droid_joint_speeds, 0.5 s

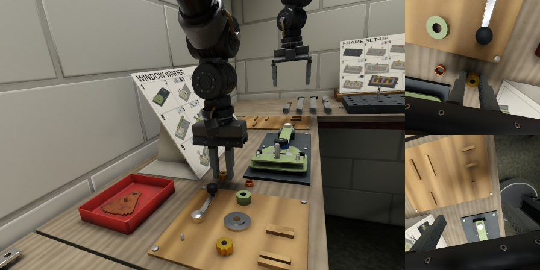R joints 122 42 -125 114 -69 17 -124, 485 -323 1032, 0 0 -100, -98 -20 0, 100. L joints 102 16 -126 104 -56 4 -83, 497 156 886, 0 0 -100, 98 21 0, 22. Torso joints 754. Base. Camera 236 549 1126, 59 -75 -29, -80 -59 -11

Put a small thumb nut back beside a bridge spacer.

[0.00, 0.00, 0.00, 0.00, 0.00, 0.00, 0.00, 0.09, -0.04, 0.00, 0.23, 0.06, -0.20, -0.02, 1.67, 1.00, 0.001, 0.000, 0.000, 0.000]
